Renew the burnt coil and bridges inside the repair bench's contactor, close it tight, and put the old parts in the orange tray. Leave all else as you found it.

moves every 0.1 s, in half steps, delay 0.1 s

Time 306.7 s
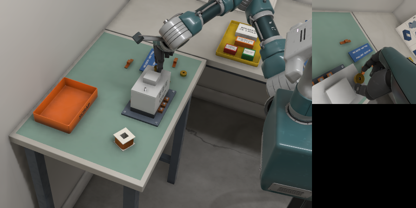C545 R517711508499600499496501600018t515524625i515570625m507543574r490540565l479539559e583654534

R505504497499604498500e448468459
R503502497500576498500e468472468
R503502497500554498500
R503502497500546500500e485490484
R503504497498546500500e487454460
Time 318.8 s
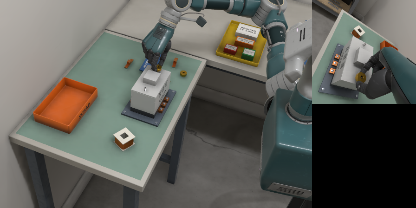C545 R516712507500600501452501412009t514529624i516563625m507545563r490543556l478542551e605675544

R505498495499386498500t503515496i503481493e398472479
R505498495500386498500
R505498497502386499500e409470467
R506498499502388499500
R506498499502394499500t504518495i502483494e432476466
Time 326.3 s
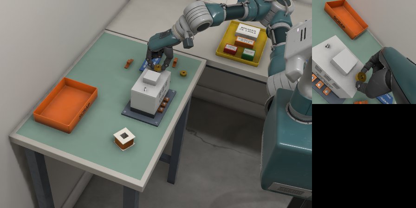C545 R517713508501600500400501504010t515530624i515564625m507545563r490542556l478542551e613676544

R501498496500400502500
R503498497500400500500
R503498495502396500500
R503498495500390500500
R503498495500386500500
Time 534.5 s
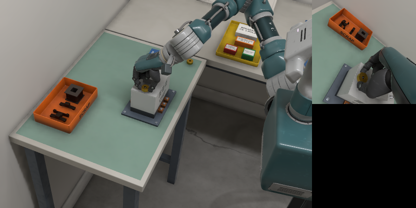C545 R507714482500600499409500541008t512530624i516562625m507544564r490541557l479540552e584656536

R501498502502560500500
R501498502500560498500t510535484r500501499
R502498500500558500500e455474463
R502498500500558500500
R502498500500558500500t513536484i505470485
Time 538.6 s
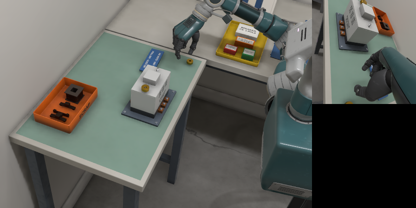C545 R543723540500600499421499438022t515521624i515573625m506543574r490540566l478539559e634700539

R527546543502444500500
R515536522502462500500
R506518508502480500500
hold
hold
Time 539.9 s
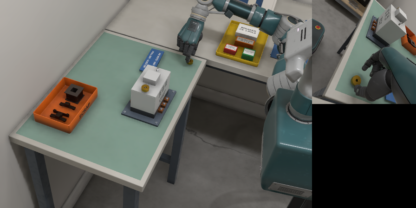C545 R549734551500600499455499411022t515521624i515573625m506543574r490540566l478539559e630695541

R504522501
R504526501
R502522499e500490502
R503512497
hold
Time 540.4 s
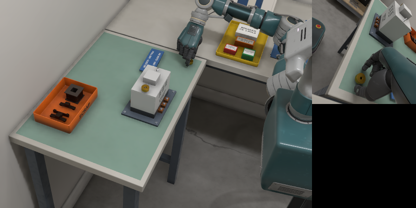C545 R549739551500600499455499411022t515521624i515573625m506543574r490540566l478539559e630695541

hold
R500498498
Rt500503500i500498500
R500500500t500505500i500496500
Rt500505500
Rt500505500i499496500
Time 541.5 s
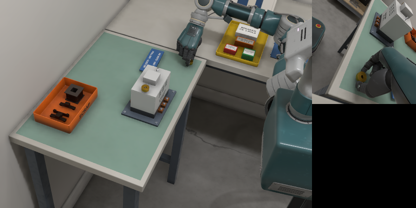C545 R549740551500600499455499411010t515529625i515566626m506543574r490540566l478539559e630694541

R500498498t501510497i502490497m500500497r500500497l501501498
R501490496500496500500t501515495i502487496
R494466488500480500500m500500497l501501497
R487442478502460500500t501515496i501487496m500500497r500500497
R471428458502438500500t502514496m500500497l500500498
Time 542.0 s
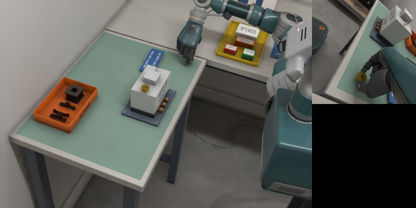C545 R548735550500600499464499407008t515531624i516565625m506543570r491540563l479540557e629692542

R461426440500420498500m500500497r500500497l500500498
R453428428500412498500
R448432424500410500500m500500497r499500497l500501498e392424496
R448438422500410500500e391424485
R447440420500412500500m500500497r500501498l500501498e391430475
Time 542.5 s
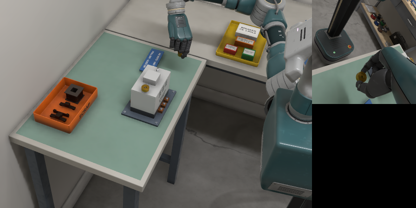C545 R536717534500600500537500407008t515531624i515565625m506544566r490540559l479541553e606675544

R446446416500412500500e390428462
R444452415500412500500e394410445
R445462420500418500500m500501499r499501499l500501499e403408432
R451476427500426500500e417424432
R467500449500438500500e441460452
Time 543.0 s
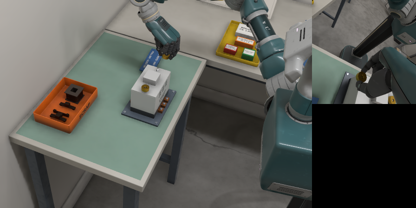C545 R521705513501600500592499460009t515531624i515565625m506544563r490542557l478542552e578653533

R482518471500448500500r500501499e463492475
R494524488500456502500e480504489
R499518494500464502500
R501506496500478500500
hold
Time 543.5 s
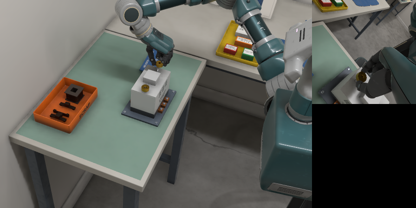C545 R518709508500600499600500501009t515531624i515565625m506544563r490543556l478542551e569648525

hold
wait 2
R499500496
R495502495
R495504495
R499504498
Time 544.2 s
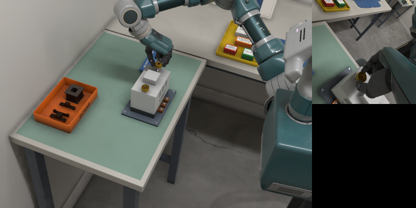C545 R517710507501600500600499502009t515531624i515565625m506544563r490543556l478542551e567649525

R500506498
R502508499
R503510497
R503510497
hold
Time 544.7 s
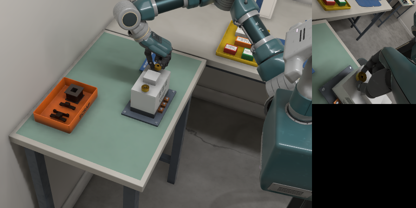C545 R516712507501600500600499502009t515531624i515565625m506544563r490543556l478542551e567650525

hold
hold
R503500497502546500500
R505500497501590502500
R507500497500612502500e541542544
R507500496498612501500e554554551
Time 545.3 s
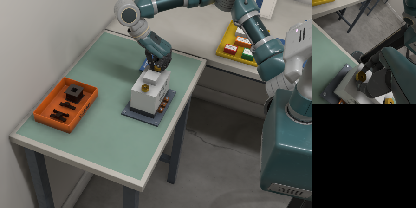C545 R516713507500600501596500471009t515530624i515564625m506544563r490543556l478542551e569652527

R505502495498614500500e566554550
R503500495500614500500e578552547
R503500495500614500500e586558545
R503502497498614501500
R503502497498614501500t505516496i502489497m500501500r500501500
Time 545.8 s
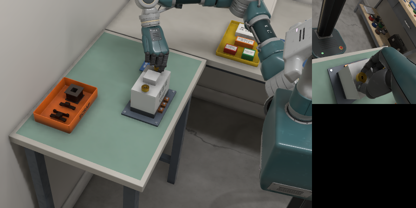C545 R517713507501600501525501403010t514529624i515563625m506544563r490543556l478542551e587665540

R501502496500612502500
R501502496500610500500
R501504496500608500500e576538507
R500504498501606502500
R501502496501602502500
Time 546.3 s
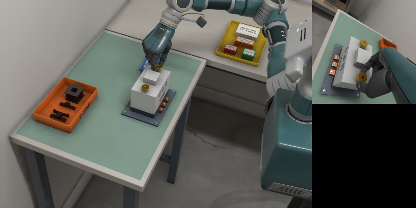C545 R517713507501600499431500428009t514530624i516564625m506545563r490543556l478542551e609676544

R500502498502600500500
R500502498500598500500
R500502498502600500500
R500502498502602500500
R500502498502604500500e444446493
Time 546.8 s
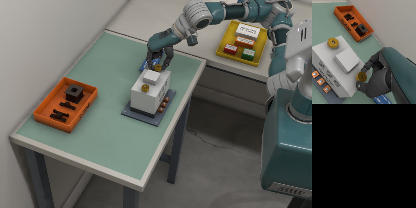C545 R517713507501600499400501510009t515530624i516564625m506545563r490543556l478542551e613678544

R502502500502608500500
R502500500502612499500
R502502500502612499500e399426466
R502502500502612499500e401428457
R504502501502614499500
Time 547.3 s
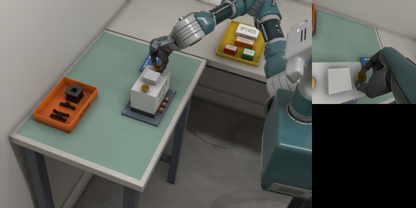C545 R517713508500600498453501588009t516530624i516564625m506545563r490543556l478542551e593661540

R504502501502614499500e414464455
R504502501500614498500e429460453
R504502501500608498500e445458452
R504502501500584498500e463466463
R504502501500558498500
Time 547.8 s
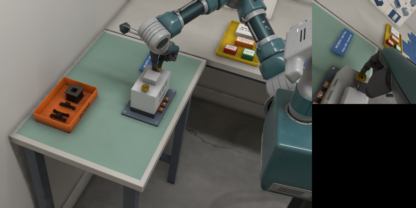C545 R517713508499600499550501587010t516529625i516563625m506545563r490543556l478542551e573649528

R504502501500546498500
R504504499501544496500e483462465
R504502499500542498500e488426438
R504498499502526500500i501491497e493440449
hold
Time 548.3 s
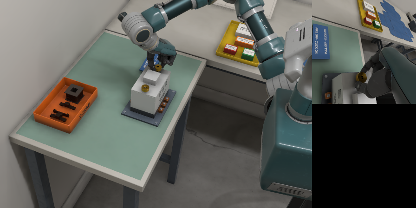C545 R517713508500600500583500555010t516529625i516562625m506545563r490543556l478542551e569639519

hold
R504500501500500498500
hold
hold
R502498499500500500500
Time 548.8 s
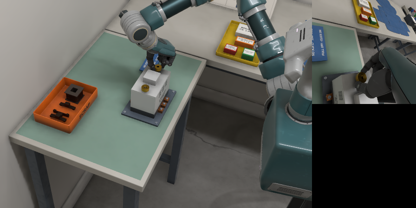C545 R517713508499600500586500551010t516528625i516562624m506545563r490543556l478542551e568636517

hold
hold
hold
R502498499500500500500
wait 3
R502498499502494500500t502516495i501491498
R502500499502474499500t501508498i501496499
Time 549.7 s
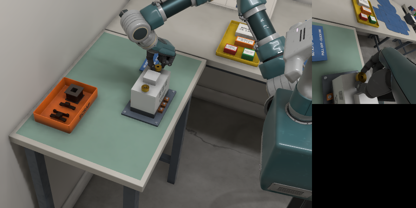C545 R517713508499600499586501550010t516529625i516563625m506545563r490543556l478542551e569636517

R504500501502448499500t500499500i501500500
R504498501500418498500i500501500
R502496500500396500500t499499500i500502500e547514537
R500492498502384500500t499499500i500502500e561534557
R500492498502382500500t499498500i500503500e571558574
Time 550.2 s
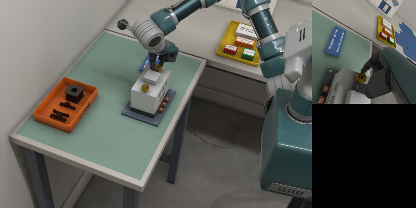C545 R517713508500600499547501588014t517526625i516565625m506545563r490543556l478542551e574637521

R499492498502382500500t499498500i500501500e580580580
R499494496502382500500e589600578
R499496496501382502500t499498499i499501500m500499505r500500503l500499501e595614567
R501498496500384500500t499499499i499502500m500500506r500498506l501497503
R503498497502388500500i499503500m500500506r500499504l501497505
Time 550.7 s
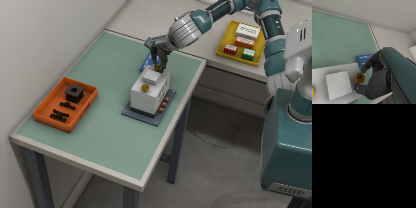C545 R517711508500600499445501584017t516524625i516567625m506545564r490543557l478542551e596658539

R501498496501392502500m500501504r500498506l501499505
R501498496500396502500t499501500m500500502l500500504
R501500496500398500500m500500502r500498503
R501500496500400500500m500500502r500500502l500500502
R501500496500402500500r500500501
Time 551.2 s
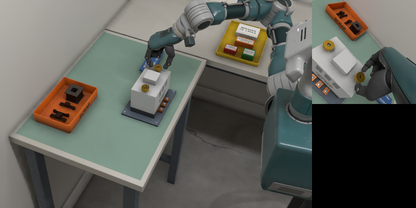C545 R517711508501600500400501502019t515524624i515570625m506545571r490540565l478539558e614677544

R501498496498402500500m500500502r500500501
R501498496500398500500
R501498496500394500500m500499501
R503498497500390500500m500499501
R503498495500384500500i500501501
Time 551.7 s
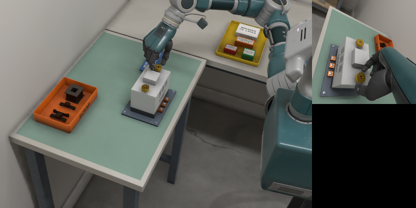C545 R517711507501600500437501422018t515524624i515569625m507544573r490540566l478539559e608675544

R503498495500382500500
R503498495500382500500
R503500497502382500500e404470470
R504500499502382500500
R504500499502386499500e422478466
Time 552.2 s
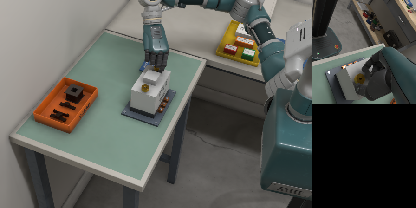C545 R517711507500600500537500407018t515524624i515570626m507544574r490540566l478539559e584668540

R504504501502392499500e436472465
R502506499504392501500e451438456
R502504499504388501500e461418448
R502500499502410499500e476436460
R502500500500454498500
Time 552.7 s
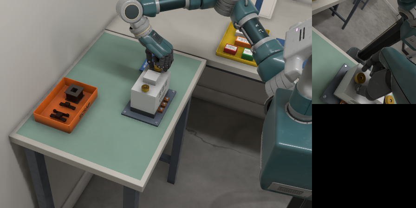C545 R517712507499600500598501482018t515524624i515570626m507544574r490540566l478539559e569655529

hold
hold
hold
Rt500505500i500493500
Rt500511500i501488500
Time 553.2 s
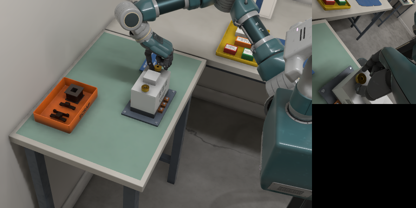C545 R517712508500600500600500502018t515524624i515570626m507544574r490540566l478539559e568652527

Rt501503500i501495499
Rt501507498i501494497m500500498r500500498l501500499
Rt501514495i502489495m500500497r500500497l501500497
Rt501517494i502486495m500500497
R503498497500524500500t501519494i502485495m500500497r500500497l500500497
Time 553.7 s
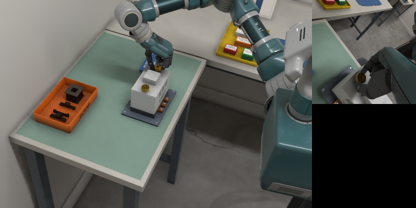C545 R517713507500600500600500502010t515527624i516562624m507544572r490540564l479540558e567652527

R505498497500566500500t502518495m500500497r500500497e514508511
R505500497500600500500m500500497r500500497l500500498
R503498497500612500500i502487496m500500497r500500497l501501498e543532537
R503500497500614500500e559552548
R502500499500614502500m500500497r500501497l500501498e575556550
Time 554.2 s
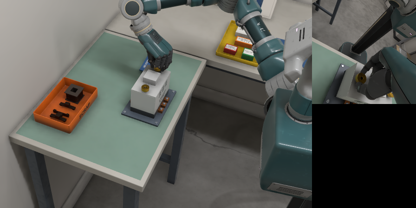C545 R517713507500600500583500444010t514527624i516561624m507544567r490540560l479540554e573656531

R503500497500616502500
R503498497498616500500t504518495i502486495m500500497l500501498e591552540
R500498498498614500500
R500500498500614502500t505518495m500501498r499501499l500501499
R501500496500614502500
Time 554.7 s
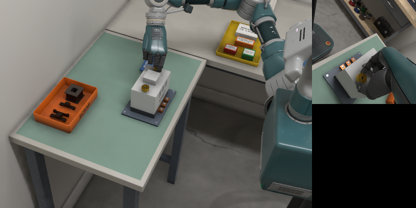C545 R517713507501600500495500400009t513529624i515562625m507544563r490541557l479541551e594668542

R500500498500612502500
R500500498500608502500t506517495r500502499
R500500498500604502500
R500500498500602502500e535514498
R500500498500600500500
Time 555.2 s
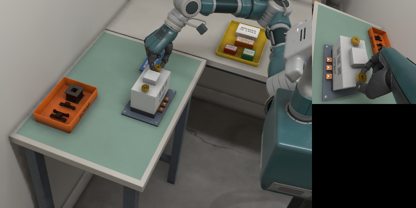C545 R517713507501600500414500449009t514530624i515563625m507545562r490543556l478542551e613678544

R500498498500600500500
R502500499500602500500
R502498499502602500500
R502498499502606500500
R500498498502610500500t502515495
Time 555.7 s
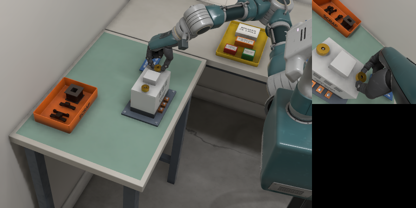C545 R517713508501600499407501536009t516530624i515563625m507545562r490543556l478542551e610673544

R500498498502614500500
R502498499500614500500e398430460
R502498499500614500500
R504498501502616499500e410456455
R502500499500614498500e422460453
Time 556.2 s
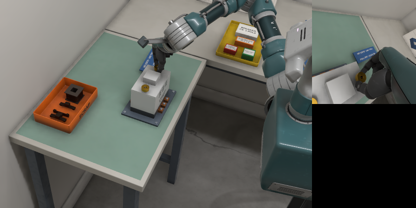C545 R517713508499600499481501598010t516529624i515563625m507545562r490543556l478542551e585656536

R504498499500612498500t501517495e439462455
R504498499500596500500e455472463
R502498499500572500500e472476471
R504498499500554500500
R505500497500546498500e486470472
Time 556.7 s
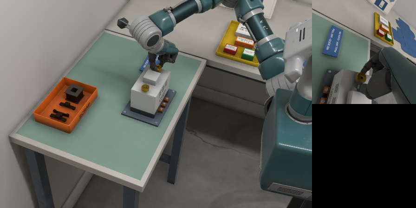C545 R517713508500600500565500576010t515528624i515562624m507545562r490543556l478542551e571647526

R503500497500544498500e488432444
R503498497500530500500e494436447
R502498499500514502500
hold
hold
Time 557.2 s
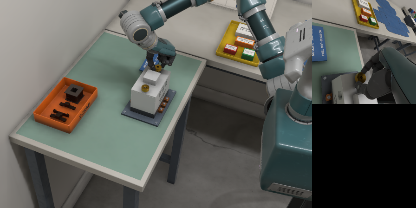C545 R517713508500600500586500551010t516528624i515562624m507545562r490543556l478542551e568636517

R502498499500474500500t501516495i502488496
R502498499502448500500t501507499i501495499
R502496499502418500500t500499500i500501500e530492513
R500496500500396500500e545512535
R500494498500384500500t499499500i500502500e560536559
